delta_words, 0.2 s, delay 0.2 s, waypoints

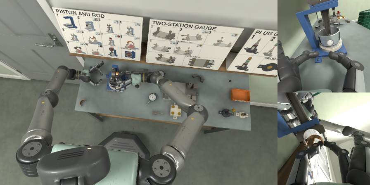R -126 1097 403, -100 5 2, -3 -29 -96, 0, tips 0 -8 144, 23 81 144, 0 5 146, -23 87 141. L -251 1249 460, 98 18 -4, -9 29 -95, 22, tips 0 21 129, 23 -103 129, 0 -19 131, -23 -99 132. Base. Camera 1307, 0 96 27, 100 0 0

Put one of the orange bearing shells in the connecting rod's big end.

R left 6 down 3 away 2 tipaway 0t500515492i500500500m500476486r500502499 L right 1 near 1 tipaway 0 open 1t500500500i500500501m500500500r500497497 B500499500
